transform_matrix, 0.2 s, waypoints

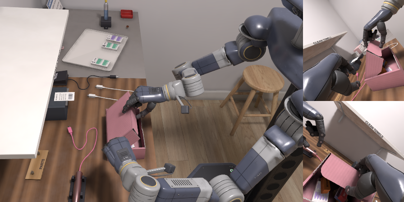R 548 4 140, 52 1 -86, 86 1 52, 25, tips 15 19 125, 14 76 126, 6 43 74, -10 41 66, -22 39 60. L 603 163 131, 21 -55 -81, -29 75 -59, 10, tips 15 -29 124, 15 -64 125, 6 -44 74, -10 -40 66, -21 -39 60. Base. Camera 622 748 904, -13 -72 -68, -99 9 10
right matrix: -0.019 0.855 0.518 0.548 1.000 0.013 0.014 0.004 0.005 0.518 -0.855 0.140; gripper: 0.025; thumb: 0.015 0.019 0.125; index: 0.014 0.076 0.126; middle: 0.006 0.043 0.074; ring: -0.010 0.041 0.066; little: -0.022 0.039 0.060
left matrix: -0.932 -0.292 0.213 0.603 -0.361 0.753 -0.550 0.163 0.000 -0.589 -0.808 0.131; gripper: 0.010; thumb: 0.015 -0.029 0.124; index: 0.015 -0.064 0.125; middle: 0.006 -0.044 0.074; ring: -0.010 -0.040 0.066; little: -0.021 -0.039 0.060
base: 0.000 0.000 0.000

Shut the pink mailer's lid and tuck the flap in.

right matrix: -0.018 0.684 0.729 0.530 1.000 0.013 0.012 0.004 -0.001 0.729 -0.684 0.107; gripper: 0.000; thumb: 0.016 0.031 0.123; index: 0.016 0.064 0.123; middle: 0.006 0.043 0.071; ring: -0.010 0.041 0.062; little: -0.021 0.039 0.058
left matrix: -0.932 -0.292 0.213 0.603 -0.361 0.753 -0.549 0.163 0.000 -0.589 -0.808 0.131; index: 0.015 -0.065 0.125; middle: 0.007 -0.044 0.074
